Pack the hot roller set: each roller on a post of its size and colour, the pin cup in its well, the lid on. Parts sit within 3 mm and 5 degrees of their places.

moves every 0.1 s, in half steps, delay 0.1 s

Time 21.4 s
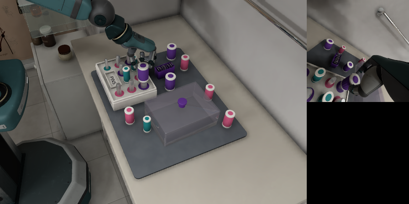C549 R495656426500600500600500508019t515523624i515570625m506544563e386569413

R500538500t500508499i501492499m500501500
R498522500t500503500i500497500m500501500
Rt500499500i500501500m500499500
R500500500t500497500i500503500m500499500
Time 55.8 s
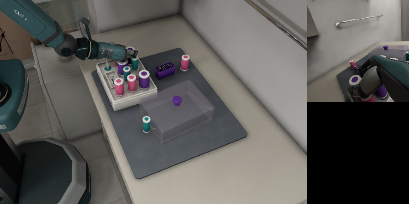C549 R481662457545552573585500447025t515519624i516574626m506544563e381568417

R502496500m500499507
R511480502496498503500i499501500m500500506
R523464504491498504500i499499500m500500506
R545472503483496509500t500501501
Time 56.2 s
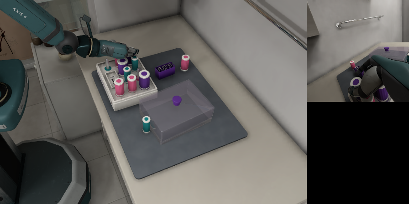C549 R484658457544555572585500448025t515519624i515575626m506543572e378568416

R568492505476494515500
R583506506472490516500t500501500
R589508505470488514500
R591510505472486514500
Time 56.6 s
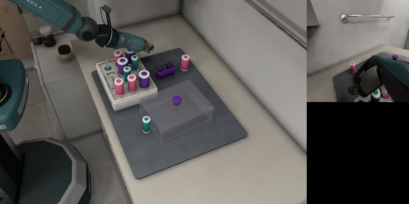C549 R500659458532572561589500454024t515520624i515574626m506543574e389570418

R593512504472486514500
R596512504472484512500
R599512505473482509500
R597514506475482507500
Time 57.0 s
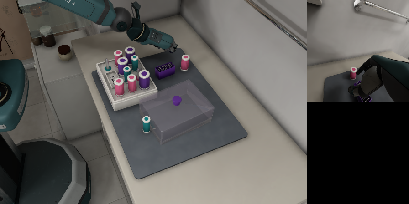C549 R521662460517586547594500466024t515520624i515574626m506543574e407579422

R591514505479482506500
R564516502486488503500
R531520500494494499500
R510512500498498498500
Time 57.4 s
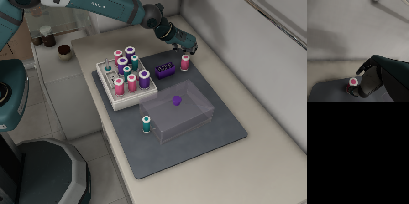C549 R534666460509592538597500475024t515520624i515574626m506543574e420589425

R504506499
hold
R502502500
hold
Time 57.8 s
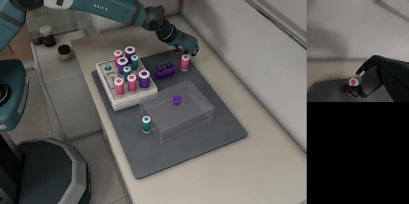C549 R535667460510592538597500476024t515520624i515574626m506543574e421589425

hold
hold
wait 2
R500514500
R500526498t500504500i500494500
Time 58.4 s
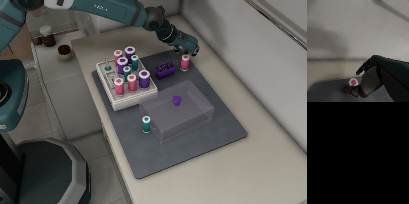C549 R535667460510592538597500475024t515520624i515574626m506543574e421589425

R500526498
R500518500t500504500i500494500
R500512500t500504500i500494500
R500506500498498500500t500504500i500494500
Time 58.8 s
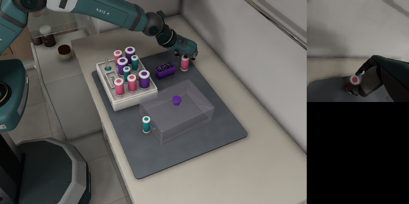C549 R535673460510592538597500475017t515524624i515568626m506543574e422591425

Rt500501500i500497499
R500498498500500500500t500504499i501494498m500500499
R495478497t501509498i502491497m500500497
R489454494t501511497i502490497
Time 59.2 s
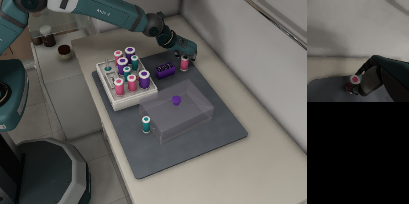C549 R535672460509592537597500476016t515524624i515565625m506544574e422590425

R468438484500502500500m500500497
R448436472t501511498m500500497
R432446462500504500500i501490498m500500497
R423458458500504500500m500500497
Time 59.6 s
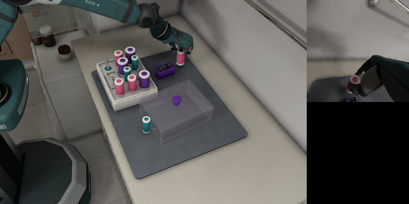C549 R526659455510592537597499475014t515525624i516565625m507544570e410580421

R420464457500504502500
R420464457500506502500m500500497
R420464457500506502500
R418464455498506502500m500500497
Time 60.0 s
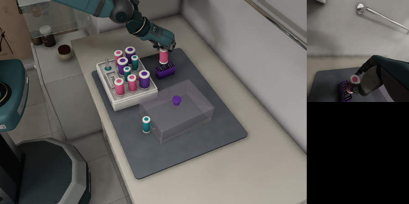C549 R509651446512592537596499470014t515525624i516566626m507544566e391571416

R422464456498504502500
R432470462498504500500
R454488474500504500500m500501498
R477506486
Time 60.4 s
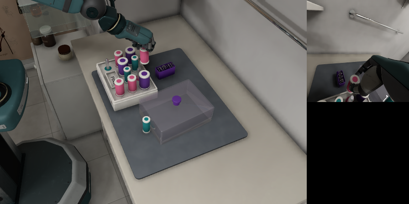C549 R493645437514592536594499467014t515525624i516566626m507544564e375567413

R493510493
R497506496498500502500
R498502498
hold
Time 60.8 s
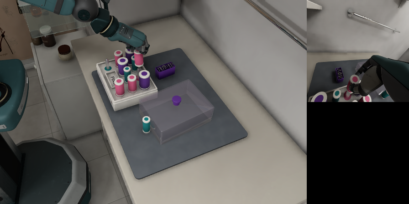C549 R491646436513592536594500466015t515525624i516566626m507545562e374567413

hold
R500518498
R499540496500502500500
R500552498
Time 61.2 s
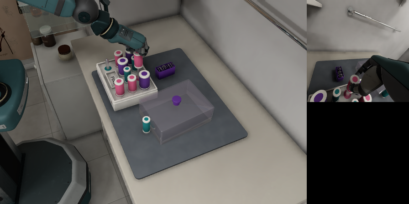C549 R491649436513592536594500466015t515525624i516566626m507545562e375567413

R500556500
R500550500
R500538500500500500500t501508498i501492498
R500520500t500503499i500497499
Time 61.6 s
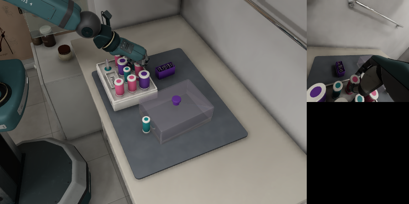C549 R491661435513592536594500466015t515525624i516566626m507545562e381568414

R500508500t500499500i500501500
Rt500497500i500503500
Rt500495500i500504500
hold
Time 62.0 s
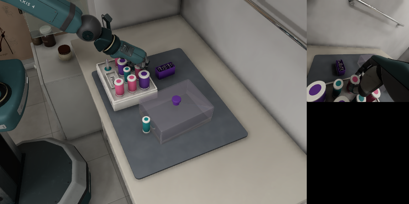C549 R491662436513592536594500466018t515523624i515568626m507545562e382568414

Rt500499500
Ri500502500m500499504
R500496498m500499506
R500478490500502500500m500500507
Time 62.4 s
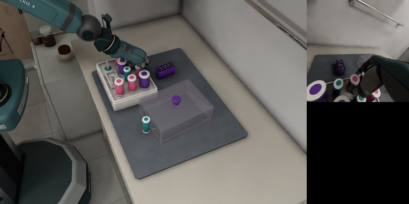C549 R491662435513592536594500466022t515521624i515572626m507544566e382568414

R503464475500506500500t500502500i500499500m500500506
R508474446498510500500m500500506
R513492420496514501500t500501500
R513504408496516503500
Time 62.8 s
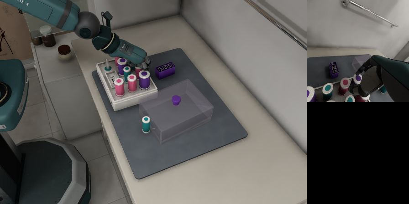C549 R493657425515593534591500459020t515523624i515571626m507543573e379568412

R512508404496518503500
R514508404496518501500
R514506404496518501500
R513506402496516501500
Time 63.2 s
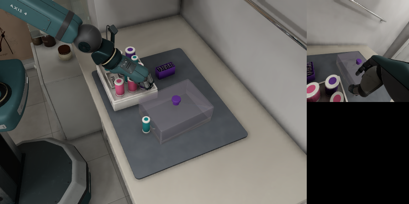C549 R496658404518594530585500447020t515523624i515571626m507544574e383568409

R512512404496516501500
R510524416498514502500
R507536433498510502500
R504534460498506500500
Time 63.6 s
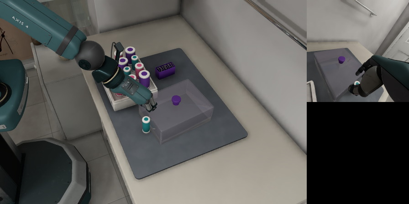C549 R498664387520594527579501439020t515523624i515571626m507544574e389570406

R501524484
R499514494
R499506496
R498506498
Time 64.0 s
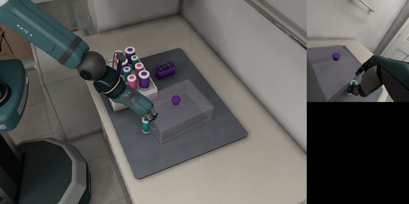C549 R499667385520594526579500438019t515523624i516570625m507544574e391571405

hold
R500506500i499502500
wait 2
R498508502
R498520500i499503500
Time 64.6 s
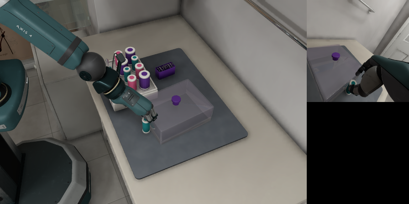C549 R498667384521594526579500438019t515523624i515570625m507544574e391571405

R498532498t500505500i500497500
R496540501
R494546503t500505500i499500501
R495546507t500504500i499501502
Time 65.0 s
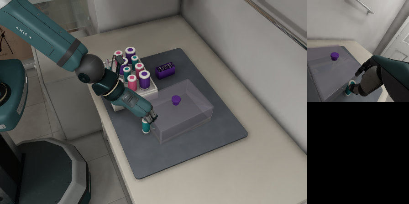C549 R499668383524594525578496438013t516527624i517565624m507544574e392571404

R495548507t499504500
Rt499504500
R494542509t500504500i498502502
R494520509t500504500
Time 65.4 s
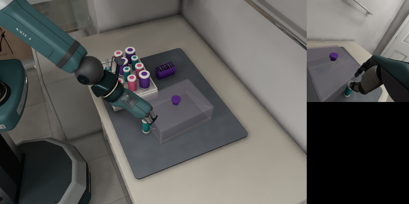C549 R499668383525594524578495438007t515531624i517563623m507544574e392571404

R494492509t500504500
R496454511t500504500i499499501
R493410516t500504500i500496500
R480410534500494502500t500504500i500495500
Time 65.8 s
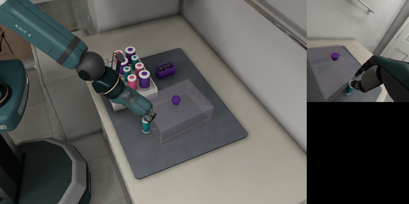C549 R498661385521594526579500438003t515536624i515564625m507544574e386569406

R472428554500490502500t500504500i500495500
R461450571500486500500t500504500i501495500
R453470583500484500500t500504500i501495500
R450484589500482502500t500503500i501495500
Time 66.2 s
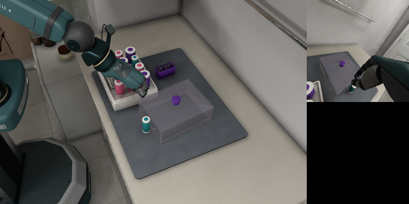C549 R492648395519594527583500444000t515540624i516559625m507544574e375567410

R451488591500480502500i500495500
R451488591500480500500i500495500
R451488591502478500500t500503499i500497499
R451488593500478502500t500508497i501493497m500500499
